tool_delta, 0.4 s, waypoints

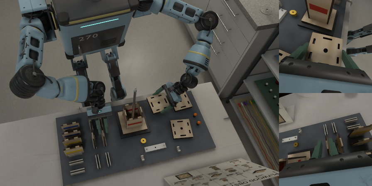R -99 1116 487, 19 72 -66, -96 0 -26, 22. L 185 1189 691, -66 71 -24, -34 0 94, 103. Base. Camera 1250, 6 84 53, 100 -7 0

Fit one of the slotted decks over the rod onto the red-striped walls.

R500500500 L616494414497500502490 B500500500
